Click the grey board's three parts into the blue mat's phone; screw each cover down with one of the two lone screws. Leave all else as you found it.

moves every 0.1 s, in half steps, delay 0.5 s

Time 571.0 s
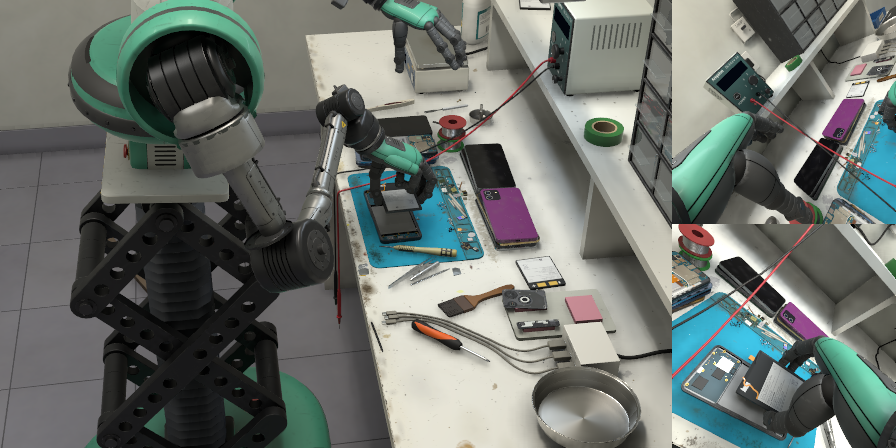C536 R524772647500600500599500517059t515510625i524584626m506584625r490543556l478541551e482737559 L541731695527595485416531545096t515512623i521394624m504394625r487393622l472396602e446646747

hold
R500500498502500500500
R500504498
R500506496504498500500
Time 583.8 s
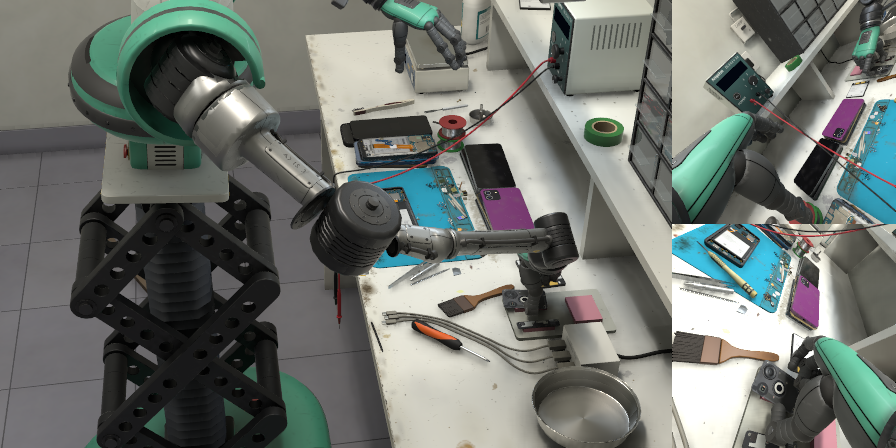C536 R574783588500600500504500600030t516516607i516578607m506544574r490540566l478539560e506705532 L541731695527595485416531545096t515512623i521394624m504394625r487393622l472396602e446646747

Rt501504499i501495500
Rt501505499
Rt501505500i501495501
Rt500501500i500499500
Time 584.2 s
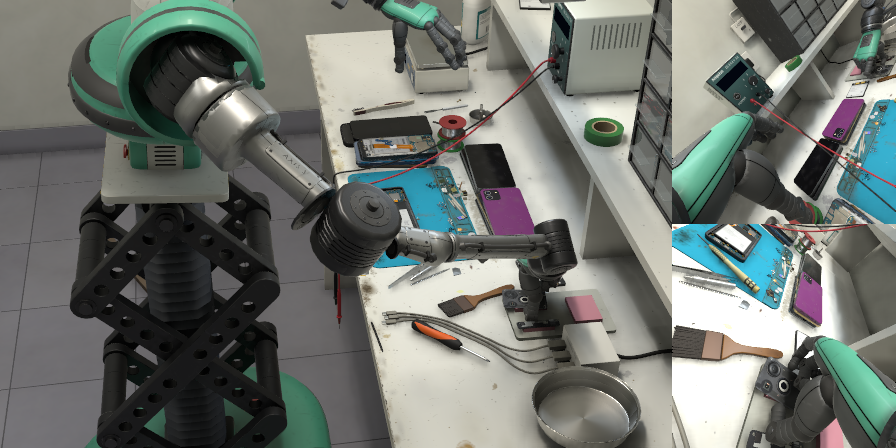C536 R574784588500600500504500600030t516516607i516578607m506544574r490540566l478539560e506705532 L541731695527595485416531545096t515512623i521394624m504394625r487393622l472396602e446646747

Rt500503500i500497499m500500497r500500498l501500498
Rt500503499r500500497
Rt500505499i500496499m500500497l501500497
Rm500500497r500500497
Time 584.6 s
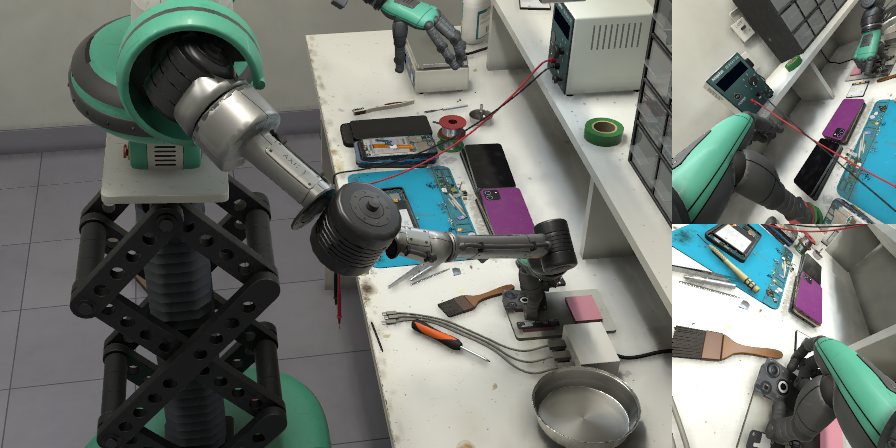C536 R574784588500600500504500600025t517519606i517574608m506544574r490540566l478539560e506705532 L541731695527595485416531545096t515512623i521394624m504394625r487393622l472396602e446646747

Rm500500497r500500497l501500498
Rm500500497l500500498
Rm500500497r500500497l500500498
R500498500
R500490500m500500497r500501498l500501498
